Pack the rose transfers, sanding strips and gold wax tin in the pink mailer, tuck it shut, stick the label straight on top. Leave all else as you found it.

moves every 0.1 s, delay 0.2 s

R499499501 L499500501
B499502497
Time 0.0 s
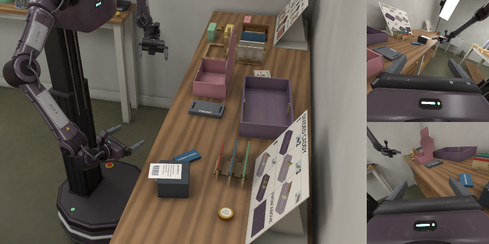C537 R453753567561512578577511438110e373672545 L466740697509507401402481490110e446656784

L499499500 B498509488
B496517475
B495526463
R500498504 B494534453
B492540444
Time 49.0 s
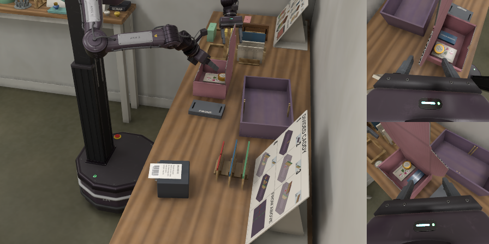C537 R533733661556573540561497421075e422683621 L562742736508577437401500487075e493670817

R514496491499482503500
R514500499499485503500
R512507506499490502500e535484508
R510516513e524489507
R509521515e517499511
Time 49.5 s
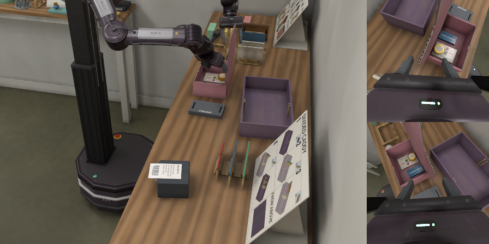C537 R540731656536576554583500444075e442674623 L562742736508577436401500487075e493670817

R509522517
R507517513
R503507506
hold
hold
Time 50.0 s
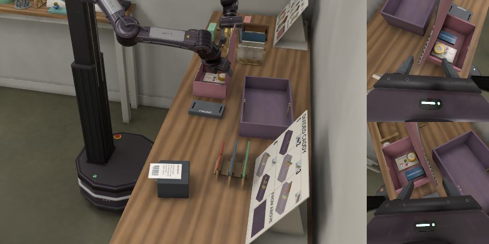C537 R545742663535576554584500446075e448675628 L562742736508577436401500487075e493670817

hold
hold
hold
hold
hold
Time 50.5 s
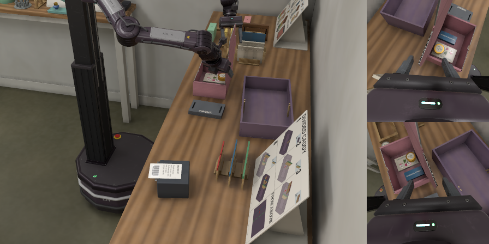C537 R545742663535577554584500446075e447676628 L562742736508577436401500487075e493670817

L498499501
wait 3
R498499501500500500460 L498499500500500500460
R498499501500500500460 L499499500500500500460
R499499500500500500460 L499499500500500500460
R499499500
R498499501500500500460 L498499501500500500460
R498499501500500500460 L498499501500500500460
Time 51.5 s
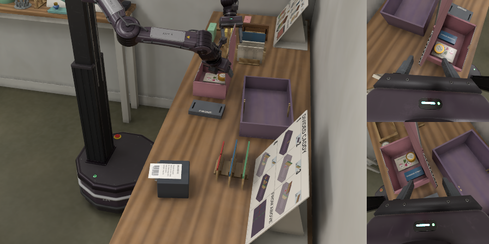C537 R546742663535577554584500446063e448675628 L562742736508577436401500487064e493670817

R498499500500500500460 L498499501500500500460
L498499500500500500465
hold
hold
hold
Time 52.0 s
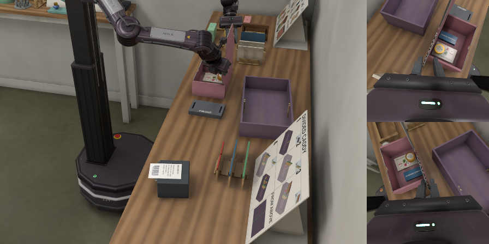C537 R545742663535577554584500446003e447675628 L562742736508577437401500487012e493670817

hold
R498500502500505500500 L497500500500495500500
R496500504500513500500 L494500499500487500500
R493500506500519500500 L491500498500480500500
R491500508500524500500 L489500497500476500500
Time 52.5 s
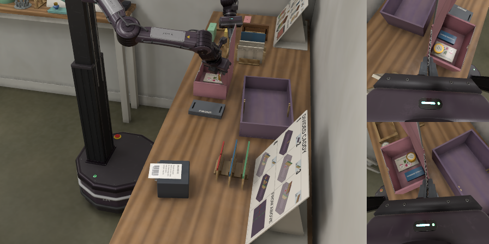C537 R545742663537577552581500442002e443678626 L562742736511577437402500482002e491671820

R491500510500526500500 L489500496500474500500
R493500510500527500500 L490500494500473500500
R495500511500527500500 L491500493500473500500
R496500511500527500500 L492500493500473500500
R497500512500526500500 L492499492500473500500
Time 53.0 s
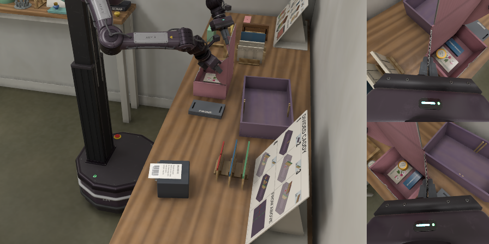C537 R541742667558576529545500411002e428686625 L556742734539577449421500439002e481678827

R497500512500526500500 L493500491500473500500
R498500512500526500500 L494500490500474500500e497520478
R499500512501526500500 L495500490500474500500
R499500512501524500500 L494501491499476499500
R497502511500520498500 L492502493498480496500
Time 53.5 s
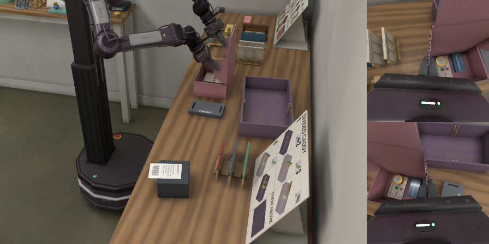C537 R540742673565576497496499400002e427693633 L553742729560576475461501408002e478687819

R493505509500513496500 L489506495497487492500
R488508507500505493500 L485510499496495487500e516483504
R486513507499501491500 L483515502496500485500e516483501
R485516507499500490500 L483518503496501486500e512493490
R485520506499499490500 L485521503496501486500e507503480
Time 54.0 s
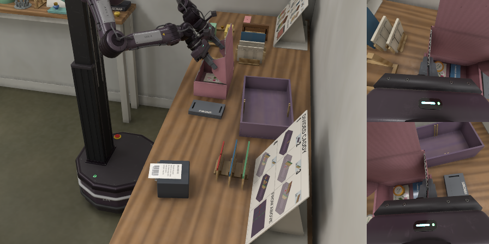C537 R537744677570568479469502405003e432688629 L548744727576563489487498401002e486681816

R486523505499499490500 L486523503497501487500
R489520504499499493500 L489519502498501490500
R494512503500499498500 L495512501499500496500
R497506502
R498504502501500502500 L499503500
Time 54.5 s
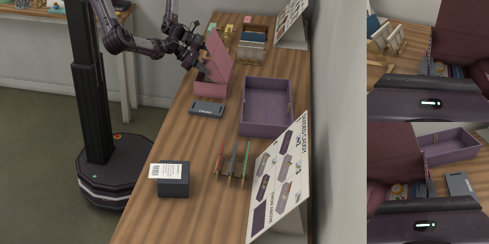C537 R531752678583551477471505404003e437687630 L542752728591539484485495401003e488684805

hold
hold
R499503502501499503538
hold
hold
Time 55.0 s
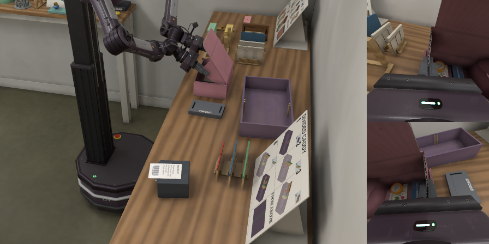C537 R531752678583551477470505405002e437687631 L542752728591539484485495401002e488684805

hold
R500500501501500501500
hold
hold
Re503497499
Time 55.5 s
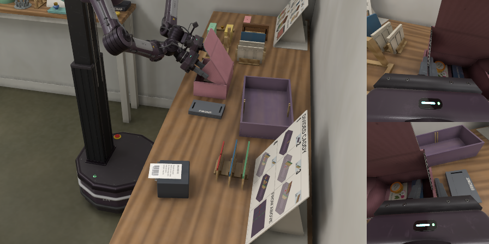C537 R531753679582553478471505404040e436687630 L542752728591540484485495401002e488684805

Re510492497
Re514488496
Re515486497
R496498501e514486497
R486491504e508489495
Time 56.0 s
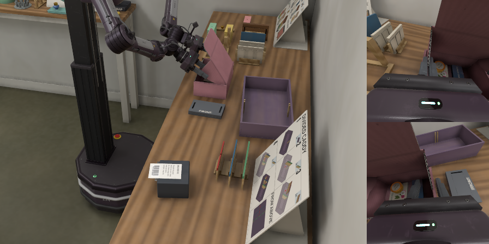C537 R531753679582553478471505404040e441682629 L542752728590540484485495401002e488684805

R478483508501500500500
R478474511504500501500
R484467513507500501500
R493460517512501501500
R500455519516501501500
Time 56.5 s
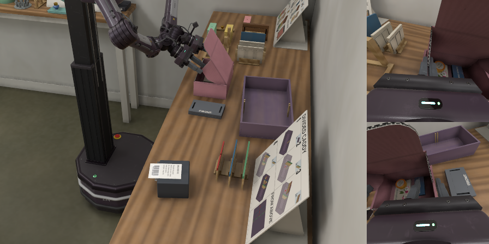C537 R523746682582554480471508405040e443677626 L542752728590540484485494401002e488684805

R501453520517501502500
R501453520517501502500e471509493
R503457519517502501500e477515501
R505462518518503502500e484523512
R512471519523507503500e494534529
